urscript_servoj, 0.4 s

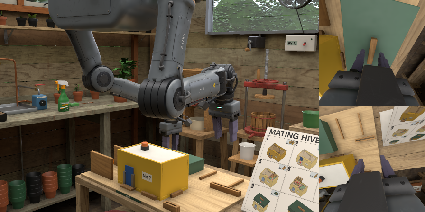R joints -25 4 -4 125 -4 -90 15, 322 -233 1043, 17 -2 -99, -10 -99 0, 50. L joints 13 -6 -16 62 9 -76 90, 476 113 894, 0 0 -100, 99 -14 0, 42. Torso joints 776. Base. Camera -721 -776 1338, 77 61 -17, 62 -78 1
servoj([-0.4290, 0.0691, -0.0672, 2.1742, -0.0714, -1.5720, 0.2655]) # right
rq_move(119) # right
servoj([0.2315, -0.1018, -0.2754, 1.0820, 0.1484, -1.3332, 1.5759]) # left
rq_move(142) # left
set_torso([0.776])
set_base([0.000, 0.000, 0.0000])

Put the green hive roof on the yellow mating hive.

servoj([0.2546, -0.1079, -0.2549, 0.9987, 0.1129, -1.2795, 1.6034]) # left
rq_move(231) # left
